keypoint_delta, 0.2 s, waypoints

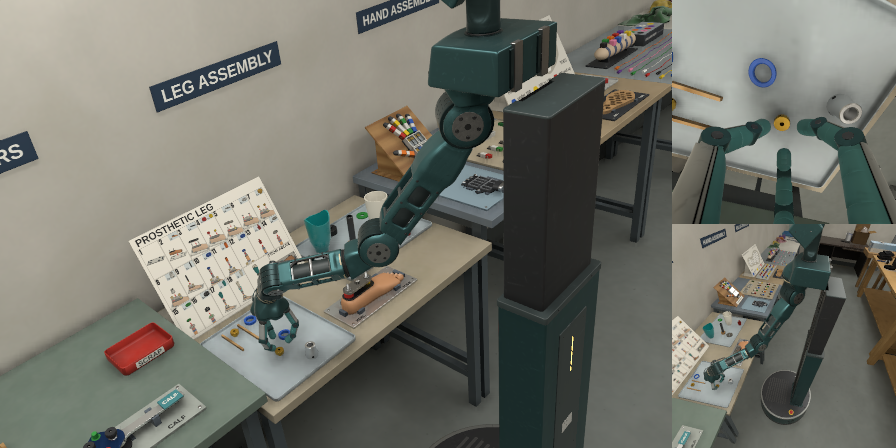R -301 1061 1271, 0 100 0, 56 0 -83, 37, tips 0 -27 153, 23 13 152, -23 13 152. Base. Camera 1119, -7 50 86, 99 14 0

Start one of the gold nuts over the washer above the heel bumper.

R498508501498500502502500494i500500500m500500500 B500500500
